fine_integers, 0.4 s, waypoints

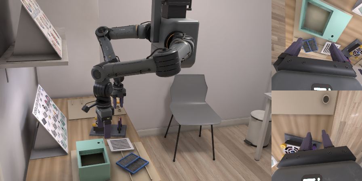R 295 -135 920, 0 0 -100, -98 -21 0, 36. L 455 370 1039, 0 0 -100, 17 -98 0, 94. Base. Camera 582 1425 1653, -24 -90 -36, -97 24 2
29531,-13530,92048,-24480,19688,-2,3576,45531,36973,103870,31286,2720,67,9400,0,0,0

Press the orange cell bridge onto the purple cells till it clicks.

27933,-24113,90322,-28302,13666,-108,3576,45516,36956,103842,31293,2721,58,9400,-7,13,-2
